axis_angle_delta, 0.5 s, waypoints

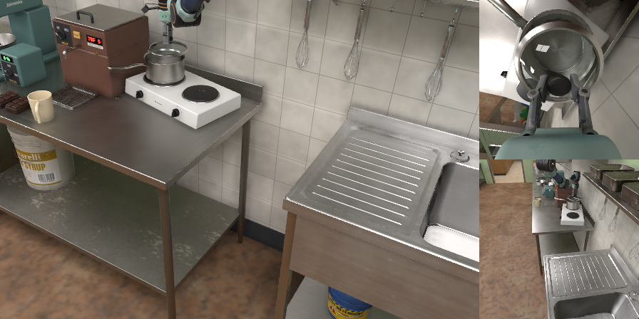R -106 576 219, 0 0 -100, 32 95 0, 39. Base. Camera -174 -1373 932, 17 81 -56, 98 -18 4

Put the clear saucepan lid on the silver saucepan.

position: -1.8 0.3 -0.7; rotation: 0.96 -0.22 0.17 0.2; gripper: 3.0
base: 0.0 0.0 0.0
